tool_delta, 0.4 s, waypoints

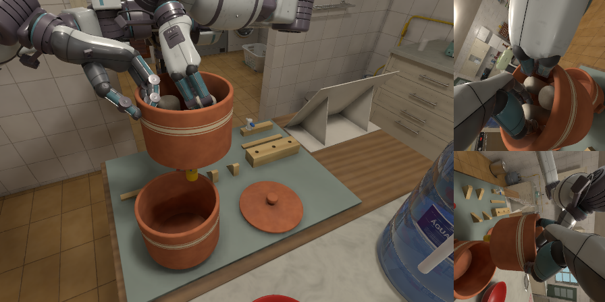R -164 249 420, 51 69 -51, 74 -6 67, 2, tips 23 49 152, 30 72 153, 6 72 157. L -53 278 501, 35 93 10, -27 0 96, 39, tips 22 -29 153, 32 -87 154, 6 -91 155. Base. Camera 656, 1 64 77, 100 -2 0

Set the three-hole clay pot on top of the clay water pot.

R499500495500499500498t503526488i500486494m501482491 L497503497499499500485t498471491i498518495m501515495 B501501498
